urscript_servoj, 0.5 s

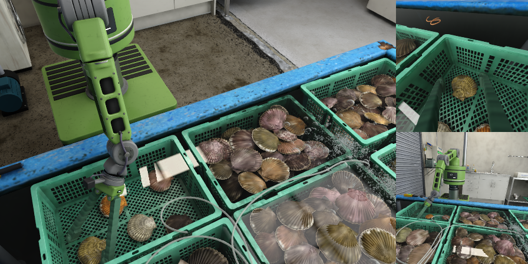R joints 7 101 55 -101 32 -36, 781 -253 298, 38 -57 -73, -83 -55 0, 116. Torso joints 40. Camera 1275 -131 1222, -61 30 -73, 45 90 0
servoj([0.1192, 1.7668, 0.9518, -1.7684, 0.5604, -0.6302])
rq_move(44)
set_torso([0.040])

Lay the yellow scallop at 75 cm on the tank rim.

servoj([0.1215, 1.8029, 0.9037, -1.7539, 0.5574, -0.6501])
